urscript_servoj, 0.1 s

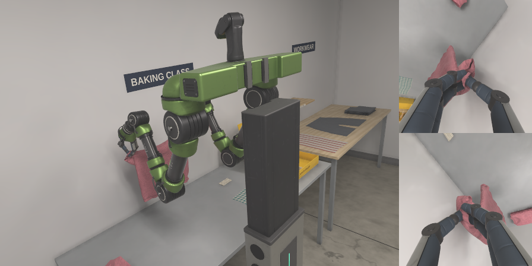R joints -3 23 130 -18 -99 -153, 587 -221 548, 33 9 -94, -82 52 -24, 0, tips 0 -7 146, 12 1 147, -12 5 148. L joints -5 24 128 -18 -98 -153, 594 204 546, 33 -9 -94, 84 49 24, 0, tips 0 7 145, 12 -6 147, -12 -5 147. Torso joints 841. Base. Camera -598 764 1040, 71 -62 -32, -68 -72 -10
servoj([-0.0437, 0.4038, 2.2680, -0.3060, -1.7228, -2.6731]) # right
rq_move(255) # right
set_thumb([0.000, -0.007, 0.146]) # right
set_index([0.012, 0.001, 0.147]) # right
set_middle([-0.012, 0.005, 0.148]) # right
servoj([-0.0805, 0.4143, 2.2418, -0.3158, -1.7110, -2.6675]) # left
rq_move(255) # left
set_thumb([0.000, 0.007, 0.145]) # left
set_index([0.012, -0.006, 0.147]) # left
set_middle([-0.012, -0.005, 0.147]) # left
set_torso([0.841])
set_base([0.000, 0.000, 0.0000])

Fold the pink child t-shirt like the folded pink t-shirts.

servoj([-0.0069, 0.4026, 2.2716, -0.2763, -1.7200, -2.6891]) # right
set_thumb([0.000, 0.017, 0.132]) # right
set_index([0.012, -0.018, 0.136]) # right
set_middle([-0.012, -0.017, 0.136]) # right
servoj([-0.0436, 0.4131, 2.2455, -0.2851, -1.7078, -2.6843]) # left
set_thumb([0.000, -0.004, 0.140]) # left
set_index([0.012, 0.004, 0.143]) # left
set_middle([-0.012, 0.005, 0.142]) # left
set_base([0.000, 0.000, 0.0001])
